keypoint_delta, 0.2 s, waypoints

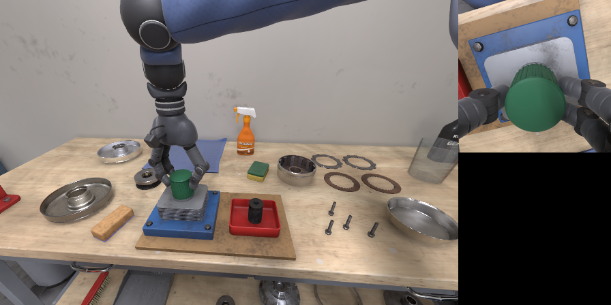R -125 291 398, 0 100 0, -92 0 38, 47, tips 0 -36 176, 15 33 177, -15 34 177. Camera 432, 0 47 88, 100 0 0

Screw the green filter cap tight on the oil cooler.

R499500501486500504515500496t500534487i500476493m500476493
